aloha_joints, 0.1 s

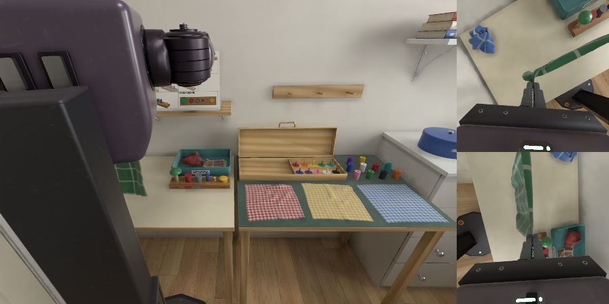R joints 93 15 -109 114 -70 -26 112, 409 9 1092, 34 8 -94, 91 -27 31, 2. L joints 36 64 -43 115 -74 -21 76, 457 240 1091, 26 -21 -94, -74 -67 -6, 2. Torso joints 945. Base. Camera -431 -201 1482, 86 -19 -48, -22 -97 -2
[0.620, 1.116, -0.745, 2.003, -1.296, -0.365, 1.327, 0.02, 1.615, 0.256, -1.902, 1.986, -1.220, -0.451, 1.961, 0.02, 0.945, 0.000, 0.000, 0.000]

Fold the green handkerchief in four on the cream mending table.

[0.597, 1.124, -0.744, 2.009, -1.258, -0.359, 1.301, 0.05, 1.626, 0.319, -1.893, 2.033, -1.182, -0.463, 1.919, 0.00, 0.945, 0.000, 0.000, 0.000]
